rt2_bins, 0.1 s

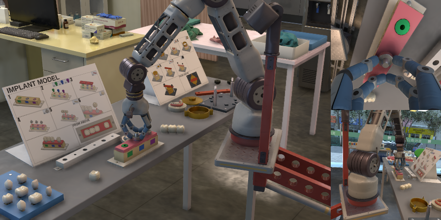R 679 245 76, 2 -15 -99, 99 13 0, 23, tips 19 -19 146, 18 19 146, -18 5 142, -18 -6 141. Base. Camera 82 1785 826, 28 -88 -37, -95 -30 0

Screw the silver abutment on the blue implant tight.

0 126 128 128 128 128 82 240 128 128 128 128 128 128 128 128 128 128 128 128 128 128 128
